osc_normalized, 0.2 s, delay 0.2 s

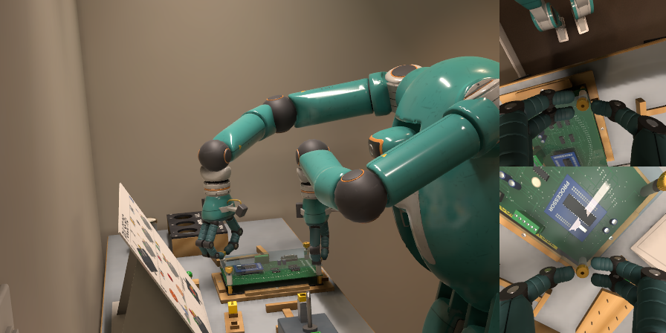R 530 -99 60, 0 0 -100, 75 67 0, 19, tips 0 -19 130, 12 18 131, -12 18 130. L 334 26 61, 0 0 -100, 32 95 0, 19, tips 0 19 130, 12 -18 130, -12 -17 131. Base. Camera 707 1694 600, -14 -97 -18, -99 15 -7

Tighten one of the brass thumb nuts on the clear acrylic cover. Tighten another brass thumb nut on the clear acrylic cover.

[0.000, 0.000, 0.000, 0.000, 0.000, -0.009, 0.85, 0.000, 0.042, 0.002, 0.000, -0.033, 0.004, 0.000, -0.025, 0.006, 0.000, 0.000, -0.005, 0.000, 0.000, -0.012, 0.84, 0.000, -0.031, 0.000, 0.000, 0.037, 0.000, 0.000, 0.036, 0.002, 0.000, 0.000, 0.000]
